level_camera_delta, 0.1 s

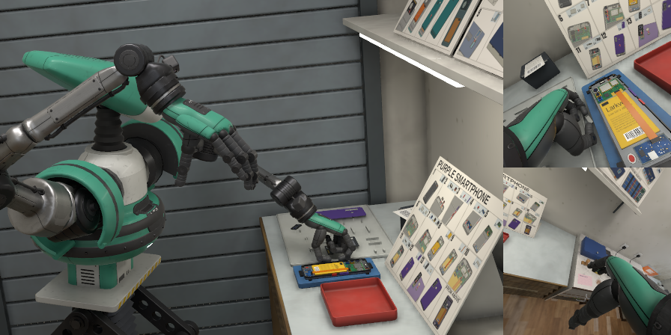R -87 349 1201, 0 100 0, 97 0 -25, 96, tips 15 -12 123, 21 106 124, 4 106 125, -13 107 122, -28 104 102. L 141 797 1884, 2 97 -23, -100 0 -8, 8, tips 18 -30 107, 18 -62 108, 7 -43 69, -10 -40 61, -21 -40 55. Base. Camera 1650, -2 27 96, 100 9 0

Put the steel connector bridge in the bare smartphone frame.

R500500500 L500490500500500500498t500499499i500503499m500499499r500499499l500499499 B500500500
